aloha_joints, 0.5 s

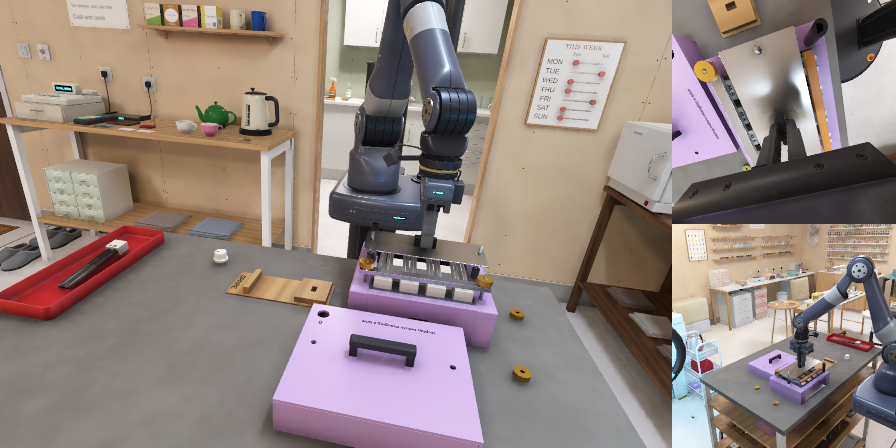R joints -20 33 97 0 50 110, 449 140 1006, 0 0 -100, -100 0 0, 11. Torso joints 591. Base. Camera 1094 84 1290, -91 -16 -39, -20 98 6
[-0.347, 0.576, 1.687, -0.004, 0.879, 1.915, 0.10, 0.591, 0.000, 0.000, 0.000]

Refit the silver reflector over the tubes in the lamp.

[-0.346, 0.603, 1.695, -0.004, 0.845, 1.914, 0.00, 0.591, 0.000, 0.000, 0.000]
